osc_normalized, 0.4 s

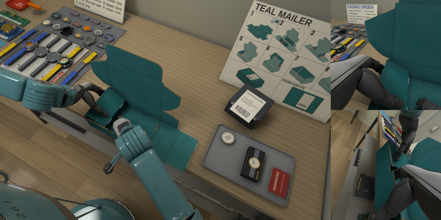R 398 -43 16, 11 -6 -99, 53 85 0, 96, tips 16 -7 123, 21 106 124, 4 106 126. L 455 90 50, 19 -56 -81, -77 -60 23, 86, tips 18 0 126, 21 -103 125, 4 -98 125. Base. Camera 208 -257 652, 47 21 -86, 47 -88 4

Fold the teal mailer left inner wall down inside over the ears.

[0.000, 0.000, 0.000, 0.000, 0.000, 0.000, -1.00, 0.000, 0.000, 0.000, 0.000, 0.000, 0.000, 0.000, 0.000, 0.000, 0.025, -0.001, -0.014, 0.276, 0.063, 0.032, -0.61, 0.005, -0.055, 0.003, 0.000, 0.042, 0.009, 0.000, 0.037, 0.000, 0.000, 0.000, 0.000]
